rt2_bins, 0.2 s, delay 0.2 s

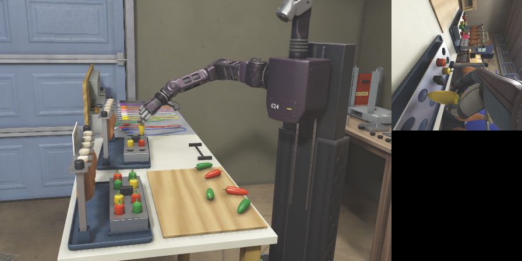R 336 -572 129, 44 -50 -75, 80 60 7, 21, tips 12 21 104, 20 55 106, 5 54 105, -8 35 50, -18 34 46. Base. Camera 1250 766 535, -65 -71 -27, -74 67 2

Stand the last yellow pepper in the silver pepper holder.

0 128 128 128 128 128 128 234 128 128 128 128 128 128 128 128 128 128 128 128 128 128 128 128 128 128
